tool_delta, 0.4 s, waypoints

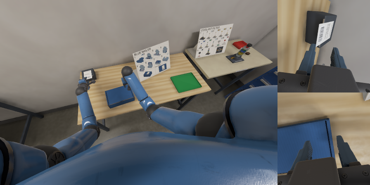R -94 689 474, -7 98 19, 94 0 35, 56. L -490 694 530, -31 47 83, -17 -88 44, 36. Base. Head -10 60. Camera 826, 0 87 50, 100 0 0

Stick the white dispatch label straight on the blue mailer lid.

R500500500500500500500 L500483556493501500500 E501500
